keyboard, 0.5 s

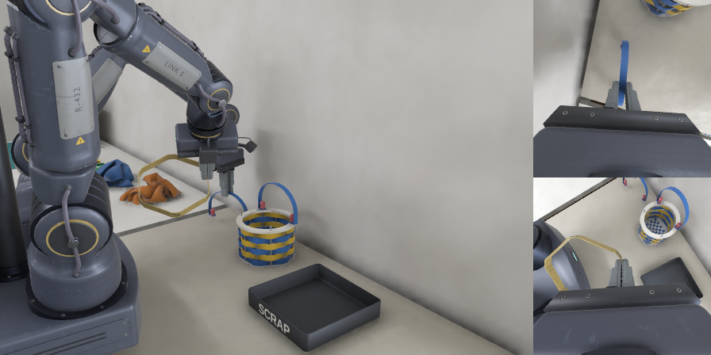R -123 284 922, -10 83 54, 98 0 19, 0. L -120 463 1316, 0 100 0, -59 0 -81, 11. Base. Camera 576, 0 31 95, 100 1 0

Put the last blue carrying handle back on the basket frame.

R> x1 L> d4 r32 s10 e1 x4
